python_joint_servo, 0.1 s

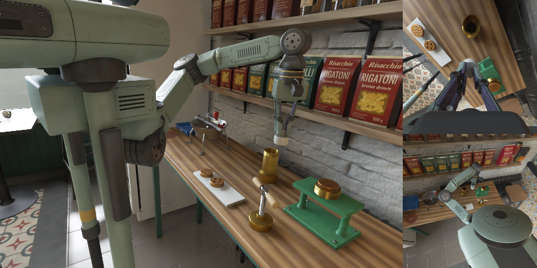R joints -33 116 69 104 59 102 57, 607 -191 239, -1 0 -100, 70 -71 -1, 14. Torso joints 606. Base. Camera -16 -515 451, 63 70 -34, 75 -66 2
arm.servo_j([-0.572, 2.022, 1.210, 1.808, 1.028, 1.782, 0.989])
arm.gripper.move(0.014)
torso.move(0.606)
base.move(0.000, 0.000, 0.000)

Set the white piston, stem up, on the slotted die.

arm.servo_j([-0.424, 2.006, 1.263, 1.773, 1.068, 1.753, 0.901])
arm.gripper.move(0.007)
torso.move(0.607)
